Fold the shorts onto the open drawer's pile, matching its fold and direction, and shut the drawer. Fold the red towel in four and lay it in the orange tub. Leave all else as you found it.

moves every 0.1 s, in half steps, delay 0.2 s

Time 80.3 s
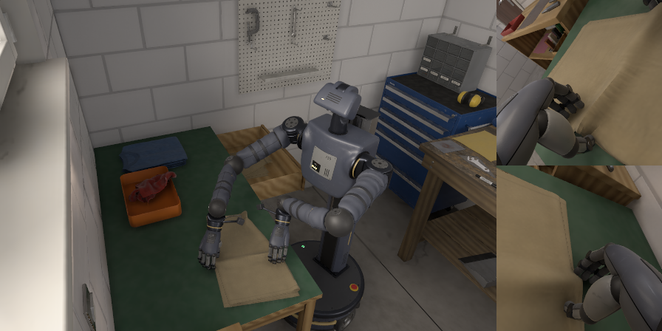C535 R467787488501600502474502404042t514516624i521573626m504572625r488572622l472577609e483740589 L527787496498600495526505596044t515483624i521425625m504425625r488428622l472426609e575708463

R500504506t501505500i500494500m500495500r500494500l500495500 L500504497t500495500i500506500m500505500r500506499l500505500
R500504506t501505500i500493500m500495500r500494500l500495500 L500504494t500494500i500506500m500505500r500506499l500505500
R501504507t501505500i500492499m500495500r500494500l500495500 L500504494t500494499i500507499m500505500r500506500l500505500
R501504507t500505500i500491499m500495500r500494500l500495500 L499504496t500493499i500507499m500505500l500505500
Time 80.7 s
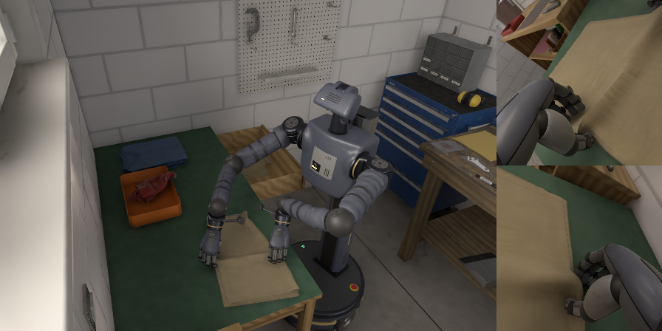C535 R467787489501600502473502404033t514520624i521569626m504566625r488565622l472571609e483740591 L527787495498600495526505596036t515480625i521429626m504429625r488436622l472432609e576708462

R501504507t500506500i500491499m500495500r500494500l501494500 L499504496t500494500i500507500m500505501r500505500l500505500
R501504507t501506500m500495500r500494499l501494500 L500504494m500505500r500506500l500505500
R500506508t501506500i500493499m500495500r500494499l500494500 Lt500496500i500505500m500505500r500506500l500505500e501496499
R500506508t501506500i500492499m500494500r500494500l500495500 L500506497t500494500i500507500m500506500r500505500l501505500
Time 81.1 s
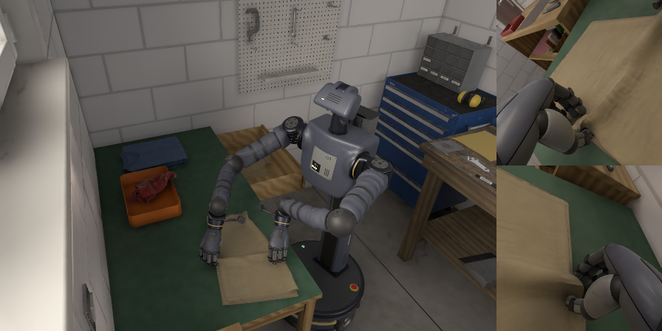C535 R468787490501600502474502404022t514524624i521562626m504560626r488558622l472565609e483741592 L526787494499600495527505596024t515474624i521435625m504434625r488442622l472438609e577708462

R500506508t501507500m500494500l500495500 L499506496t500493500i500507500m500505500r500506500l501505500
R501506507t500507499i499492499m500494499r500495500l500494500 L500506494i500508499m500506500r500506500l500505500
R501506507t501508499i499492499m500493499l500495500 L499506496t500493500i500509499m500506500l500505500
R500506508t501508500m500493499l500494500 L499506496501502499500t500492500i500509499m500506500l500505500
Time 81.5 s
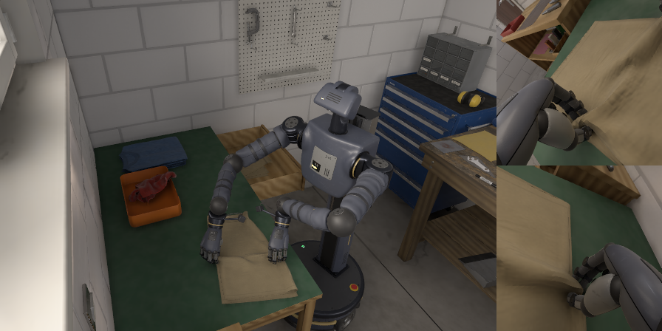C535 R468787491501600502474502404011t514529625i522557626m504554626r487551622l472558609e482741593 L526787493498600495526505596013t515469625i521441627m504440626r487448622l473444609e577707462

Rt501503500m500497499l500495500 Lt500492499m500506499
Rt502516495i499489496m501493496 Lt500490499i500507498m500506500
Rt504529489i498481493m501489495 Lt499495499i500504499m500506500
Rt505537483i497477490m501486493 Lt500493498m501501500
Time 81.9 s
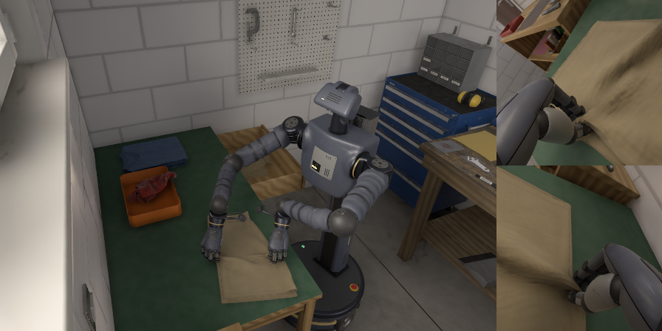C535 R469787492501600502474502404006t514532626i521554627m504552627r487547621l472551610e482741594 L526787492498600495527505596003t516465626i521448626m504446626r487453622l472450609e578706461

Rt505534484i497478490 Lt501480493i498511496m501504497
Lt502468487i498517493m501507495
Rt506533484 Lt504460481i497521490m501510495
hold
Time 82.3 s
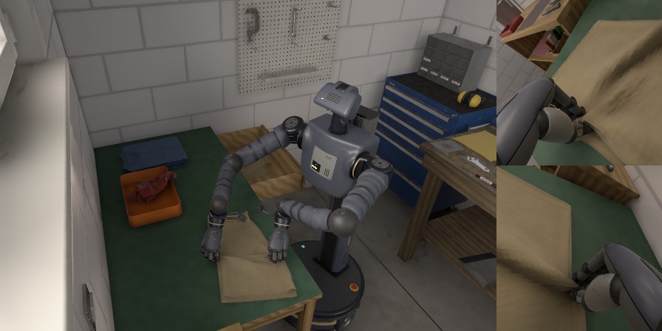C535 R469787492501600501474502404000t513536624i522551626m504552627r488547621l472549609e482741594 L526787492499600495527505596001t516465626i522449626m504448626r487453622l472451609e578706461

Li501522490
hold
hold
hold
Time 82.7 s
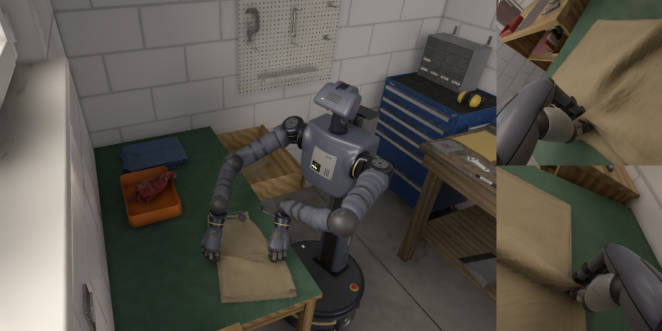C535 R469787492501600501474502404000t513537624i522551626m504553627r488547621l472549609e482741594 L526787492498600496527505596000t516463626i522448626m505449625r487453622l472451609e578707461

hold
L500500503500498500500
L501494504500496500500t502470486i498515493m499503497r499495501l498496501
L500496506500494500500t500495496i499495499m499489500r499481502l497485502
L498498507500494500500t499521499i500476500m499477500r499471501l498472501
L498500507500494500500t499527500i497474500m500474501r500470500l500473500
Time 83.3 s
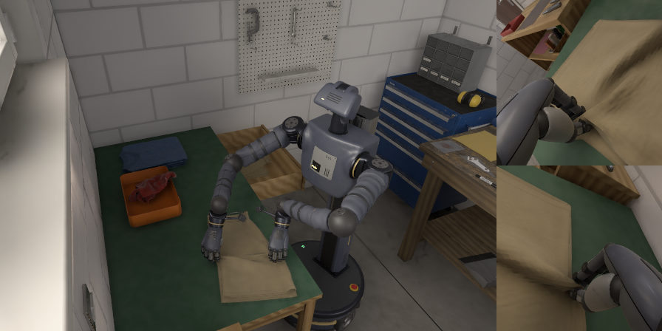C535 R469787492501600501474502404000t513537624i522551626m504552627r488547621l472549609e482741594 L526786493498600495526505596000t516463626i523448626m505449625r487452622l472450610e577707461

L498498507500494500500t499530500i498479499m500480500r501483498
L498500507500494500500t500514500i498488499m500489500r501492498l502490498
L500500508500494500500t500504499l502495499
L500500508500492500500
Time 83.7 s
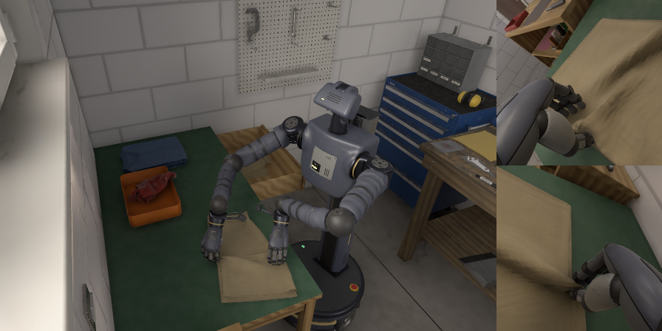C535 R469787492501600501474502404000t513537624i522551626m504553627r488547621l472549609e482741594 L526786494498600495521505598046t515484625i522423626m504422626r487420623l470421611e576707462

L498500507499492499500t500499500r500499500
L498502507499494499500
L498502507500494500500
L498500507500494500500
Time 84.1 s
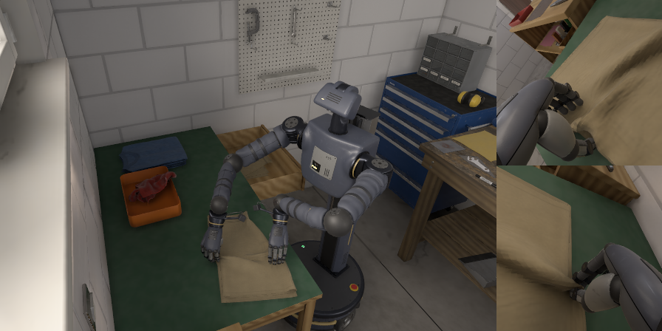C535 R469787492501600502474502404000t513537624i522551626m504553627r488547621l472549609e482741594 L526786496499600495516505599055t515488624i521418625m504418625r487418622l472416610e574708464

L498500507500494500500
L498500507500492500500e490500510
L498500507500492500500e490498507
Re496498501 L497500506500494500500
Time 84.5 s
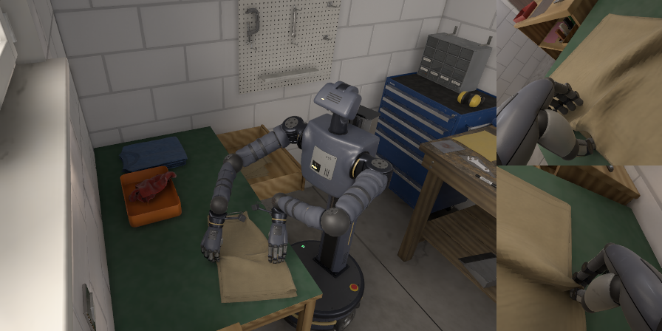C535 R469787492501600502474502404000t513537624i522551626m504553627r488547621l472549609e482741594 L526786497499600495512505599055t515488624i521418625m504418625r487418622l472416610e572710465

L498502504500494500500
L497498503500494500500
L501502504500494500500
L498500504500496500500
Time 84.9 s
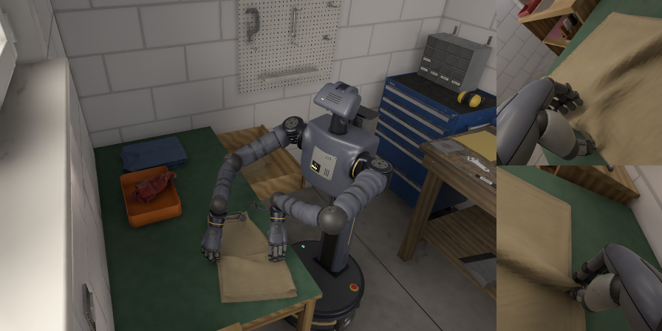C535 R468787492501600502473502404000t513537624i522551626m504553628r488547621l472549609e482740594 L525786498499600495507505600055t515488624i521418625m504418625r487418622l472416610e571709467

hold
L499502501
hold
L499506501
